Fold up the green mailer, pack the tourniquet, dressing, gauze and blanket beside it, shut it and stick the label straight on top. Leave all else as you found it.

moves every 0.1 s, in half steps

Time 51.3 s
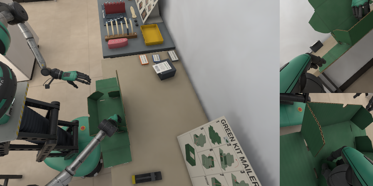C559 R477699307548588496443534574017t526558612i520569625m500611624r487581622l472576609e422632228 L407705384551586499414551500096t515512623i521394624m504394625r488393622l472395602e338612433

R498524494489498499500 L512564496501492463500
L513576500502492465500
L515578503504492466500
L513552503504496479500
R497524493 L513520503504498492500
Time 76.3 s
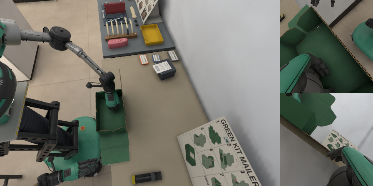C559 R438720263569567525564426522096t515488623i521605624m504606625r487607622l472604602e371636205 L461702350495593536485464592033t515478624i521431625m504428625r487428621l472426609e400624404

R535500505 Li500476501
R556492509
R554470510502496506500 Li500476501
R538444508506492508500 Li500475501m500498502
R520422509509488511500
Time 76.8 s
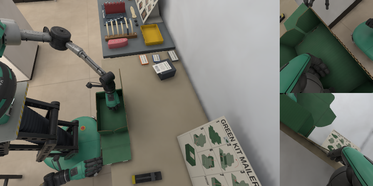C559 R447715265568568529564427522096t515488623i521605624m504605625r487607622l472604602e375633202 L461702350496593536484464592034t515478624i521430625m504428626r487428621l472426609e400624404

R512412511508488514500m500502500
R507406518505490516500 Lm500497500
R506404526504492520500i501503499 Li501476500
R504406540500496528500 Lm500498500
R501414553498498535500i501505499 Li502476500
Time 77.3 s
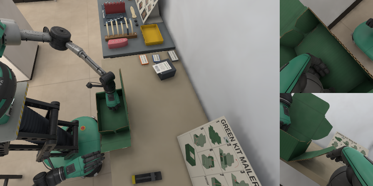C559 R448692271553577536574438524096t515488623i521604625m504607625r487607622l472604602e382613190 L462702350495593536484464592034t515478624i520429625m504427626r487428621l472426609e400624404

R500426564493498536500
R503438567490494536500i501503499 Lm500499500
R504450566485486533500i501503499 Li502476500
R507460563483480529500
R508470558479476525500 Li503476500m500500501
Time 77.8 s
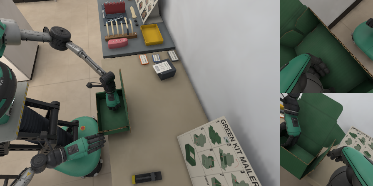C559 R447677287525592530586465536096t515488623i521607624m504607625r487607622l472604602e389607189 L462702350496593536484464592035t515478624i521428625m504427625r487428621l472426609e400624404

R511478552479472522500 Li503476501m500500501
R514486543478470518500
R516494536479468515500i501500500 Lm499500500
R517502527479466512500
R519506523482466509500i501500500
